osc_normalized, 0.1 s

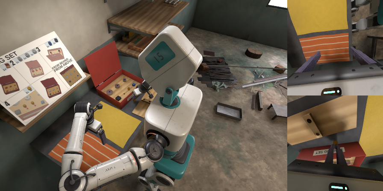R 410 -231 66, 45 -7 -89, 38 92 12, 11. L 390 249 212, 0 0 -100, -100 0 0, 128. Base. Camera -41 510 1039, 30 -60 -74, -88 -47 3

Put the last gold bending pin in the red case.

[-0.020, 0.004, 0.013, 0.075, 0.055, -0.061, 1.00, 0.000, 0.000, 0.000, 0.000, 0.000, 0.000, -1.00, 0.000, 0.000, 0.000]
